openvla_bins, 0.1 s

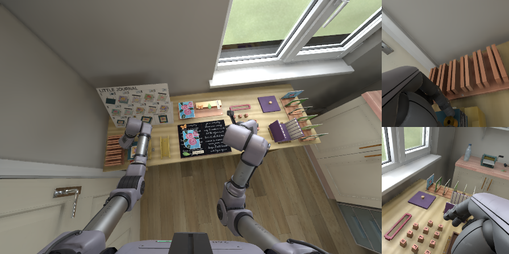R 234 -10 618, -8 -6 100, 98 -16 7, 96, tips 15 -12 123, 26 105 124, 5 106 125, -16 106 122, -40 102 103. L -404 107 855, 1 37 93, 83 -53 20, 3, tips 15 -33 124, 21 -59 126, 5 -43 65, -12 -41 58, -27 -38 53. Base. Camera 1722, 0 -37 -93

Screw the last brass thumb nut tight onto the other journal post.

128 128 128 128 128 128 255 128 128 128 128 128 128 128 128 128 128 128 128 128 128 128 128 128 128 128 139 158 0 128 126 127 128 129 127 128 127 128 128 128 128 128 128 127 128 128 128
